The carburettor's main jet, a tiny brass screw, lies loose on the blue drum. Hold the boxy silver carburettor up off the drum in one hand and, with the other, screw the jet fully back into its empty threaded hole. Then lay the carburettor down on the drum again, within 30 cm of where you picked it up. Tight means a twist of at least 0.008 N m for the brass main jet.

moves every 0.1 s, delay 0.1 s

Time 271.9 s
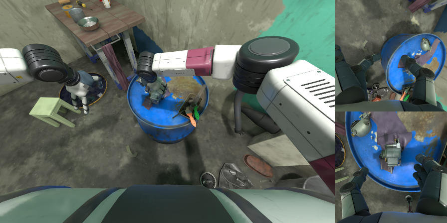C562 R477625351496593535594516470106t500437645i523561646m500561647r477561646e553546303 L411609332493594533548474584045t500532645i523397629m500469646r477400631e360527262

R526475477499493500500 L500500500
R528472475499493500500
R528472474499493500500
R527473476500493500500
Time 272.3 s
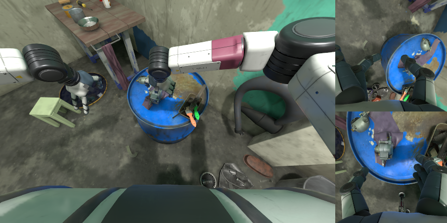C562 R488614341492593535597516480106t500437645i523561646m500561647r477561646e570537303 L411609332493594533548474584045t500532645i523397629m500469646r477400631e360527262

R525476479499493499500
R518483484499495499500
R512489489499497500500
R506495495e508500497
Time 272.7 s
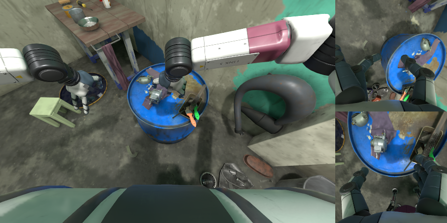C562 R497605333489593534598516488106t500437645i523561646m500561647r477561646e581531300 L411609332493594533548474584045t500532645i523397629m500469646r477400631e360527262

hold
R500500500
hold
hold
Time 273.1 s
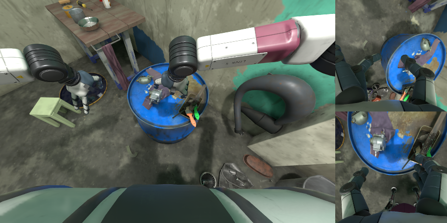C562 R498604332489594533598516489106t500437645i523561646m500561647r477561646e582532300 L411610332493594533548474584045t500532645i523397629m500469646r477400631e361527263

hold
hold
hold
hold
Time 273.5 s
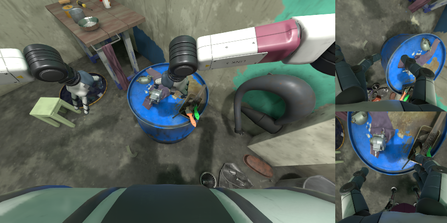C562 R498604332489594533598516489106t500437645i523561646m500561647r477561646e582532300 L411610332493594533548474584045t500532645i523397629m500469646r477400631e361527263

hold
hold
hold
hold
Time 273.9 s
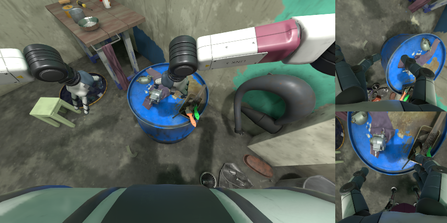C562 R498604332489594533598516489106t500437645i523561646m500561647r477561646e582532300 L411610332493594533548474584045t500532645i523397629m500469646r477400631e361527263

done
